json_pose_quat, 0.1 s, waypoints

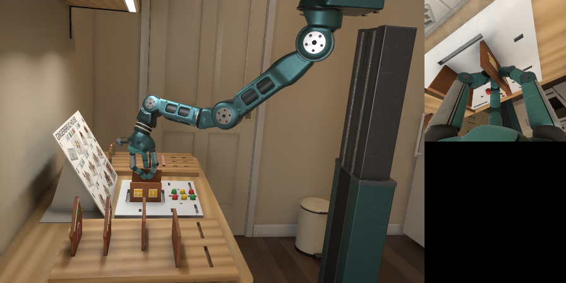R 582 -119 80, -18 -9 -98, -74 -64 19, 4, tips 0 -8 151, 14 8 153, -6 4 152. Base. Camera 350 1161 513, 1 -97 -22, -100 -3 7
{"arm": {"position": [0.582, -0.119, 0.080], "rotation": [0.078, 0.904, -0.417, -0.062], "gripper": 0.004, "thumb": [0.000, -0.008, 0.151], "index": [0.014, 0.008, 0.153], "middle": [-0.006, 0.004, 0.152]}, "base": [0.000, 0.000, 0.000]}

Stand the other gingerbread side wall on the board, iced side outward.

{"arm": {"position": [0.581, -0.119, 0.075], "rotation": [0.081, 0.905, -0.412, -0.065], "gripper": 0.000, "thumb": [0.000, 0.000, 0.147], "index": [-0.003, -0.002, 0.144], "middle": [0.007, -0.004, 0.144]}}
